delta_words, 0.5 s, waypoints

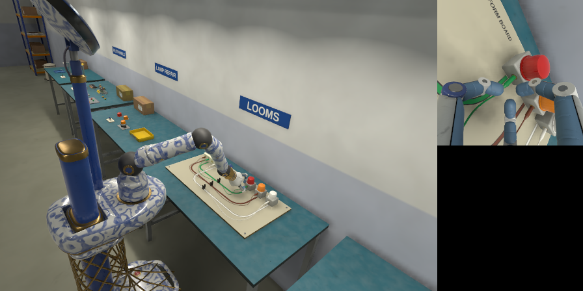R 211 959 1339, 54 71 46, 83 -35 -43, 21, tips 0 -19 133, 15 9 133, -16 9 133. Base. Camera 1022, 3 46 89, 100 -6 0

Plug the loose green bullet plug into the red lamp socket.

R left 35 up 82 near 31 tipaway 0 open 15t500493500i507504500m493504500
